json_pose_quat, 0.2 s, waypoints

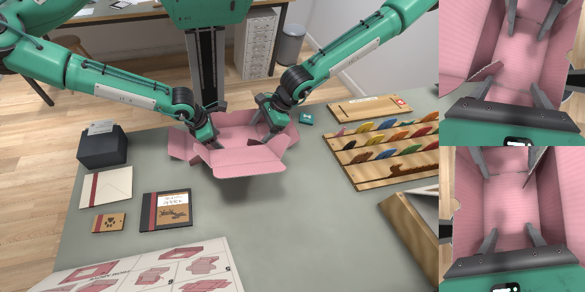R 445 -39 17, -1 47 -88, 100 4 0, 63. L 455 95 33, 1 -42 -91, -100 -4 0, 85. Base. Camera 881 -108 579, -59 10 -80, 19 98 -2
{"right": {"position": [0.445, -0.039, 0.017], "rotation": [0.172, -0.674, -0.699, -0.168], "gripper": 0.063}, "left": {"position": [0.455, 0.095, 0.033], "rotation": [0.150, 0.703, -0.678, 0.155], "gripper": 0.085}, "base": [0.000, 0.000, 0.000]}

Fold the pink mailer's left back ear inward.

{"right": {"position": [0.447, -0.040, 0.016], "rotation": [0.170, -0.675, -0.699, -0.165], "gripper": 0.064}, "left": {"position": [0.460, 0.109, 0.032], "rotation": [0.144, 0.709, -0.673, 0.155]}}
